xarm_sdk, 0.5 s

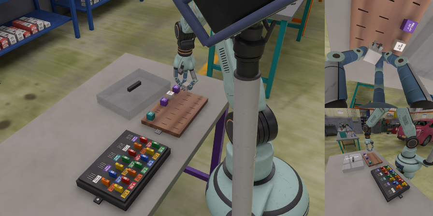R 355 -304 106, -1 1 -100, 97 -23 -1, 14, tips 0 -34 145, 4 3 146, -4 3 146. Base. Camera -170 766 904, 40 -68 -62, -86 -51 0
arm.set_servo_cartesian([355.1, -303.6, 105.7, -179.4, -0.3, 76.6])
arm.set_gripper_position(83)
arm.move_thumb(0.0, -34.1, 145.2)
arm.move_index(4.4, 3.2, 145.7)
arm.move_middle(-4.3, 3.2, 145.6)
base.move(0.0, 0.0, 0.0)

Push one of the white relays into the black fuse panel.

arm.set_servo_cartesian([323.1, -366.7, 64.1, -179.5, -0.2, 88.5])
arm.set_gripper_position(260)
arm.move_thumb(0.0, 5.4, 123.7)
arm.move_index(-35.9, -20.7, 94.0)
arm.move_middle(35.9, -20.7, 93.9)
base.move(-0.2, 0.1, 0.0)
